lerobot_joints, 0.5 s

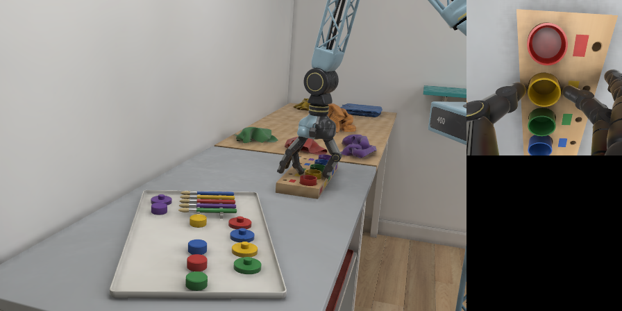R joints 41 39 -1 129 4 12 -16, 418 -327 57, 0 0 -100, 86 -50 1, 56, tips 0 -41 176, 30 97 175, 0 39 178, -30 97 176. Torso joints 553. Base. Camera 962 1182 510, -18 -95 -25, -98 18 4
{"j1.pos": 41.4, "j2.pos": 38.7, "j3.pos": -1.1, "j4.pos": 129.4, "j5.pos": 3.7, "j6.pos": 11.6, "j7.pos": -15.6, "grip.pos": 37, "thumb_x.pos": 0.0, "thumb_y.pos": -40.9, "thumb_z.pos": 175.5, "index_x.pos": 30.3, "index_y.pos": 96.7, "index_z.pos": 175.3, "middle_x.pos": 0.0, "middle_y.pos": 38.7, "middle_z.pos": 178.0, "ring_x.pos": -30.3, "ring_y.pos": 96.6, "ring_z.pos": 175.8, "t1.pos": 553.5, "forward.pos": 0.0, "left.pos": 0.0, "turn_left.pos": 0.0}

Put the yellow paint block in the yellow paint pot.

{"j1.pos": 35.7, "j2.pos": 35.7, "j3.pos": -1.6, "j4.pos": 128.1, "j5.pos": 4.9, "j6.pos": 16.2, "j7.pos": -12.0, "grip.pos": 36, "thumb_x.pos": 0.0, "thumb_y.pos": -40.1, "thumb_z.pos": 175.5, "index_x.pos": 30.3, "index_y.pos": 125.1, "index_z.pos": 156.9, "middle_x.pos": 0.0, "middle_y.pos": 37.1, "middle_z.pos": 178.0, "ring_x.pos": -30.3, "ring_y.pos": 124.5, "ring_z.pos": 156.5, "t1.pos": 553.5, "forward.pos": 0.0, "left.pos": 0.0, "turn_left.pos": 0.0}
